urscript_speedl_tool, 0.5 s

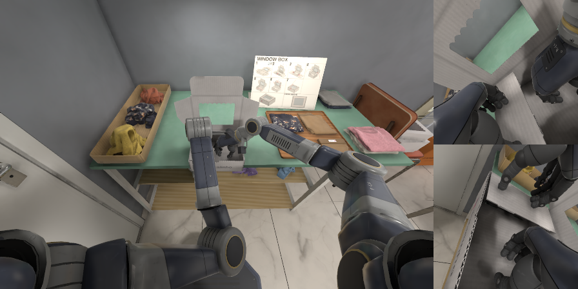R 36 569 434, 0 100 0, -94 0 34, 29, tips 15 25 123, 21 68 124, 4 70 125, -13 72 121, -27 73 110. L -74 487 420, -14 99 0, 8 1 -100, 66, tips 15 -6 124, 21 -86 125, 4 -87 125, -12 -87 122, -27 -87 109. Base. Head 0 49. Camera 585, 0 75 66, 100 0 0

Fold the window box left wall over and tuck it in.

speedl(in_tool([0.000, 0.000, 0.000, 0.00, 0.00, 0.00]), a=5) # right
rq_move(182) # right
set_thumb([0.000, 0.002, 0.000]) # right
set_index([0.000, -0.002, 0.001]) # right
set_middle([0.000, 0.000, 0.000]) # right
set_ring([0.000, 0.000, 0.000]) # right
set_little([0.000, 0.000, 0.000]) # right
speedl(in_tool([-0.018, -0.022, -0.005, -0.10, -0.07, 0.57]), a=5) # left
rq_move(248) # left
set_thumb([0.006, -0.077, -0.020]) # left
set_index([-0.002, 0.043, -0.007]) # left
set_middle([0.000, 0.025, -0.004]) # left
set_ring([0.000, 0.012, 0.000]) # left
set_little([0.000, 0.008, 0.000]) # left
set_base([0.000, 0.000, 0.000])
set_head([0.00, 0.00])
